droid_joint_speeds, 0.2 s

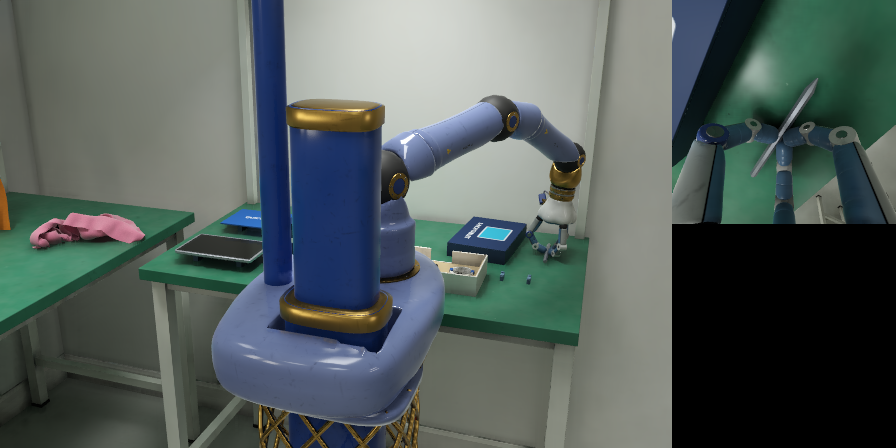R joints 29 72 0 48 5 63 59, 609 -283 804, 0 10 -100, 0 -100 -10, 5, tips 0 -16 132, 6 4 133, -7 5 133. Torso joints 554. Base. Camera -1147 -365 1463, 89 33 -32, 34 -94 -1

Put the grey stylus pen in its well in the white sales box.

[0.00, -0.06, 0.00, 0.01, 0.00, 0.05, 0.00, 1.00, 0.000, 0.005, -0.001, -0.005, -0.001, -0.005, 0.009, -0.005, 0.001, 0.000, 0.000, 0.000, 0.00]
